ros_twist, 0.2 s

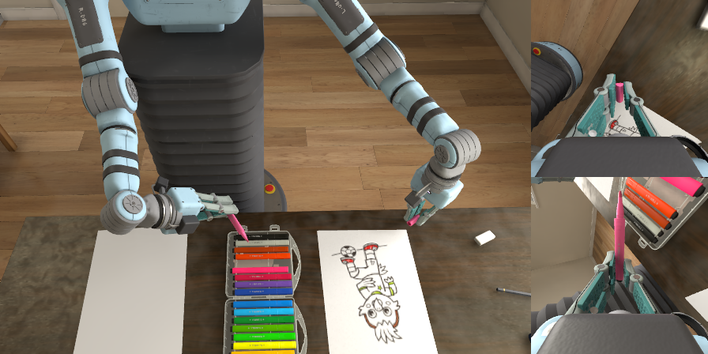R 397 68 100, -40 68 -61, 30 -53 -79, 11. L 388 505 42, 1 0 -100, 82 57 1, 12. Camera 850 145 818, -60 1 -80, 2 100 0

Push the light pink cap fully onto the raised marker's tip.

right_twist: {linear: {x: 0.000, y: 0.000, z: 0.000}, angular: {x: 0.00, y: 0.00, z: 0.00}}
right_gripper: {position: 0.000}
left_twist: {linear: {x: 0.069, y: -0.132, z: 0.043}, angular: {x: -0.13, y: -0.12, z: -0.66}}
left_gripper: {position: 0.000}
